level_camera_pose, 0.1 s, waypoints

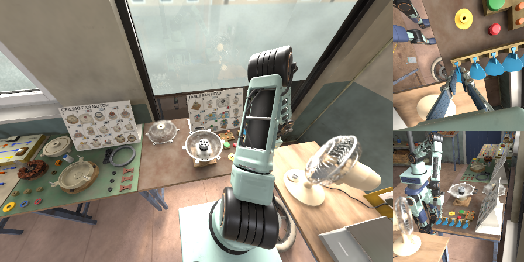R 393 705 426, 0 100 0, -19 0 98, 14. Base. Camera 789, 0 75 66, 100 0 0
R598676356500600500481500598014 B500500500

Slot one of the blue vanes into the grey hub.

R598678356500600500481500598014 B501499500
